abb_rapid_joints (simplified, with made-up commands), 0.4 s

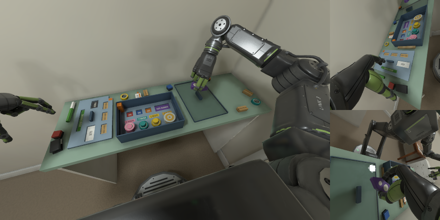R joints 92 53 -80 79 123 -107 -115, 455 -285 925, 18 12 -98, -81 57 -8, 33, tips 15 22 124, 24 70 125, 6 70 125, -11 42 56, -22 42 51. L joints 28 72 4 116 98 -91 -12, 381 340 966, 0 0 -100, -72 70 0, 96, tips 15 12 123, 24 -105 124, 6 -106 125, -10 -40 66, -21 -39 60. Torso joints 302. Base. Head -15 52. Camera 94 -20 1264, 60 -17 -79, -27 -96 0
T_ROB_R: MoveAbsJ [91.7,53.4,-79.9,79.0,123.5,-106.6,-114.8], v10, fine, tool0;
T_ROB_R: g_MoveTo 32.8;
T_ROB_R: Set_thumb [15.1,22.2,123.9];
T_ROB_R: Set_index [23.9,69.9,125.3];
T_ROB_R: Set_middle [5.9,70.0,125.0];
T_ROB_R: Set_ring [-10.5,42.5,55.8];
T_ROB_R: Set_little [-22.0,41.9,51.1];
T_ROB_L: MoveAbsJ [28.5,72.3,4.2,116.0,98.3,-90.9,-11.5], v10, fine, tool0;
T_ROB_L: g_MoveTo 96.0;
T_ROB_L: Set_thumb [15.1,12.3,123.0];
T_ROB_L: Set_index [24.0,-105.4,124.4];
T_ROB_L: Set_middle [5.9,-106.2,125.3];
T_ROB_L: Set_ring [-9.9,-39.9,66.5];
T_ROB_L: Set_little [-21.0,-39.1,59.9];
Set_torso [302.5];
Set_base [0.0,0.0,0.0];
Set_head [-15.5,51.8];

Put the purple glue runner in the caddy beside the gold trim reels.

T_ROB_R: MoveAbsJ [92.2,40.8,-81.0,79.8,122.9,-107.4,-119.3], v300, fine, tool0;
T_ROB_R: g_MoveTo 18.3;
T_ROB_R: Set_thumb [16.8,41.2,119.2];
T_ROB_R: Set_index [22.8,60.1,123.1];
T_ROB_R: Set_middle [5.6,60.4,122.0];
T_ROB_R: Set_ring [-10.8,42.8,55.5];
T_ROB_R: Set_little [-21.3,41.0,51.9];
T_ROB_L: MoveAbsJ [27.2,72.2,5.0,116.2,98.1,-90.6,-11.7], v20, fine, tool0;
T_ROB_L: Set_thumb [15.0,12.0,123.1];
T_ROB_L: Set_index [24.0,-105.4,124.3];
T_ROB_L: Set_middle [6.0,-106.2,125.3];
T_ROB_L: Set_ring [-10.0,-40.2,66.5];
T_ROB_L: Set_little [-21.4,-39.2,60.2];
Set_torso [305.6];
Set_base [0.0,-0.1,0.0];
